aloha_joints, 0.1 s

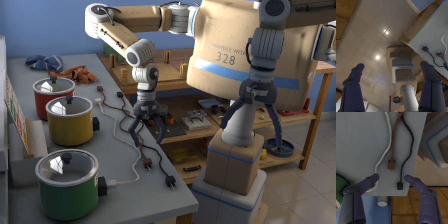R joints 93 47 -114 132 -60 -21 33, 307 -235 96, 16 17 -97, -72 69 0, 57, tips 0 -37 146, 0 36 146. L joints 127 7 -114 91 -69 36 -96, 393 114 288, 0 0 -100, 0 -100 0, 126, tips 0 75 146, 0 -74 147. Torso joints 584. Base. Camera 1220 263 738, -81 -38 -45, -45 89 6
[2.215, 0.114, -1.997, 1.595, -1.212, 0.622, -1.684, 1.00, 0.000, 0.075, 0.146, 0.000, -0.074, 0.147, 1.632, 0.825, -1.985, 2.306, -1.054, -0.359, 0.568, 0.45, 0.000, -0.037, 0.146, 0.000, 0.036, 0.146, 0.584, 0.000, 0.000, 0.000]

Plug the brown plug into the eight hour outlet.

[2.214, 0.113, -1.997, 1.594, -1.212, 0.622, -1.684, 1.00, 0.000, 0.075, 0.146, 0.000, -0.074, 0.147, 1.591, 0.817, -1.992, 2.267, -1.027, -0.384, 0.528, 0.41, 0.000, -0.032, 0.146, 0.000, 0.031, 0.146, 0.584, 0.000, 0.000, 0.000]
